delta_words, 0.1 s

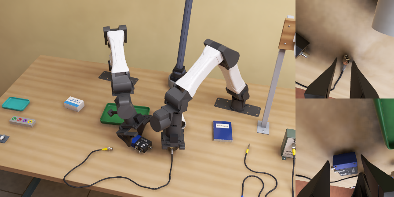R -82 1021 1000, 37 89 -26, 58 -1 82, 72. L 66 1025 955, -4 98 -19, 100 4 -1, 34. Camera 1042, -2 63 78, 100 3 0

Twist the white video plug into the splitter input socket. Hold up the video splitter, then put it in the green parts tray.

R down 4 near 2 open 1 L left 1 down 2 near 1 tipaway 0
